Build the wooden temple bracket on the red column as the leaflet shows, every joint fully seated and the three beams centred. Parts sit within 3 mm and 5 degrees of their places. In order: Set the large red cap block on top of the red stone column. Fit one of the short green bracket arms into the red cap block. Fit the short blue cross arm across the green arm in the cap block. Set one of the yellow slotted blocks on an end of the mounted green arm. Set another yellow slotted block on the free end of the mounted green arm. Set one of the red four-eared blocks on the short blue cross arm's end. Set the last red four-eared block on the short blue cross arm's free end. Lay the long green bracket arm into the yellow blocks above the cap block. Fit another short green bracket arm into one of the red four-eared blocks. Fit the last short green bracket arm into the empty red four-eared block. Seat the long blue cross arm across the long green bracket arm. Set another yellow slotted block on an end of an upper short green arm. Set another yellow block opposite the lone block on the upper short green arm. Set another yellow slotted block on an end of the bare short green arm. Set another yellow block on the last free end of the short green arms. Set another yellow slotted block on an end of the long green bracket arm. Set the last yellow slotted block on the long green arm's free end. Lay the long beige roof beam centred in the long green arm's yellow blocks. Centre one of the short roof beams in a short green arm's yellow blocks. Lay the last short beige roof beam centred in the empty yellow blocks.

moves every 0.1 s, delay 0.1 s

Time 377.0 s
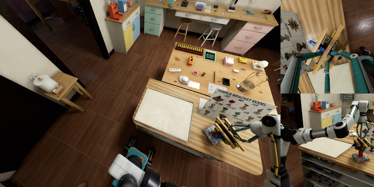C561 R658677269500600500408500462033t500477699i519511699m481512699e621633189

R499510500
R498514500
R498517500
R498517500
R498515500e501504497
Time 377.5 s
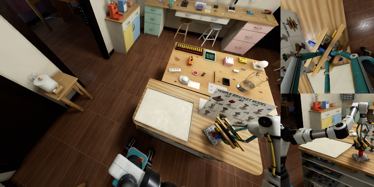C561 R658681269500600500408500462033t500477699i519511699m481512699e621635188

R498512500
hold
hold
hold
Rt500503500i498499500m502499500
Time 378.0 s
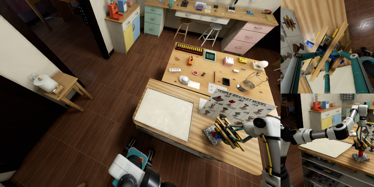C561 R658686269500600500408500462033t500477699i519511699m481512699e622636187

Rt500505500i496498500m504498500
Rt500505500i496498500m504498500
Rt500505500i496497500m504497500
Rt500505500i496497500m504497500
Rt500500499i500499500m504497500
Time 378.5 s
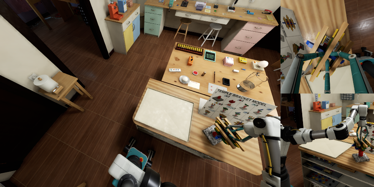C561 R658686269500600500408500462021t500483700i514509700m486509700e622636187

Rt500499500i501500500m504497500
Rm505496500
Rm505496500
Rm505496499
Rt500501499m506495499
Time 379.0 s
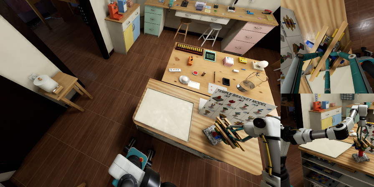C561 R658686269500600500408500462020t500480700i515509700m491507700e622636187

Rm506495499
hold
Rt500503499i497498499m503496498
Rt500508498i491495497m507493496
Rt500509498i491495497m509493496
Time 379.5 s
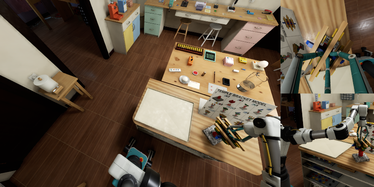C561 R658686269500600500408500462016t500480700i513508699m494506700e622636187

Ri494496498m508493496
Ri498497499m506492497
Rm505492497
Ri498496499m504492497
hold
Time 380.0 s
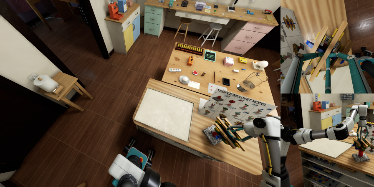C561 R658686269500600500408500462011t500481700i509506698m497506699e622636187

hold
hold
R498498501
Rt500508497m503491497
hold
R498499501
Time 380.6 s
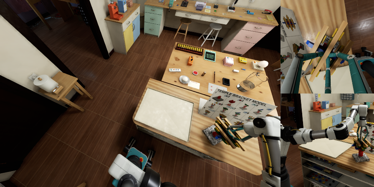C561 R658686269500600500408500462011t500481699i509506698m497505699e622636187

Rt500506498i499497499m502493498
Rt500502500i500499500m501498500
Rt500499500i501500500m499500500
Rt500499500i501501500m499501500
Rt500498500i502501500m498501500
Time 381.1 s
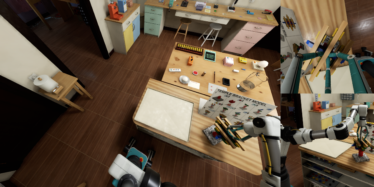C561 R658686270500600500408500462013t500479699i509506698m497506699e622636187

Rt500498500i503501500m497501500
Rt500495500i506503500m492503500
Rt500497500i507503501m487504500
Rt500499500i506503501m489504500
Rt500503500m493502500
R498497499i502501501
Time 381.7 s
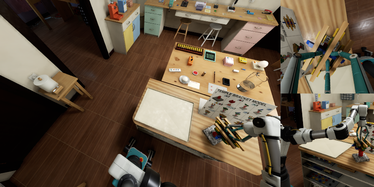C561 R658686270500600500408500462032t500475699i518511699m483512699e622636187

R498493499
R499487499
R500477498
R501468495
R504458489
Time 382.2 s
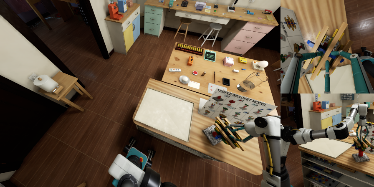C561 R658682269500600500408500462032t500477699i519511700m481512699e621634188

R507453484
R508457483
R507465485e497488503
R504478490e498491503
R502487494
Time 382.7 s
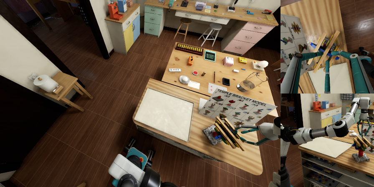C561 R661668265500600501408500462032t500477699i519511700m481512699e621630189

hold
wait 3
R498499500
hold
R497499500
hold
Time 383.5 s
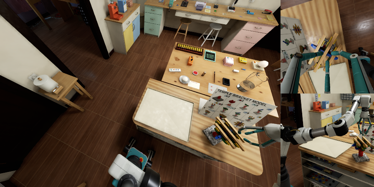C561 R662665263500600500408500462032t500477699i519511700m481512699e620629189

hold
hold
hold
hold
hold
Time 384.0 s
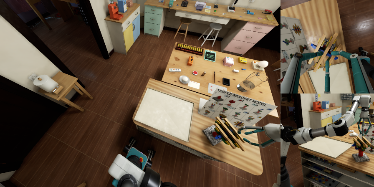C561 R662665263500600500408500462032t500477699i519511700m481512699e620629189

hold
hold
hold
hold
hold
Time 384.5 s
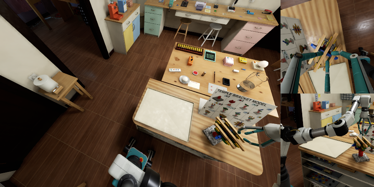C561 R662665263500600500408500462032t500477699i519511700m481512699e620629189

done
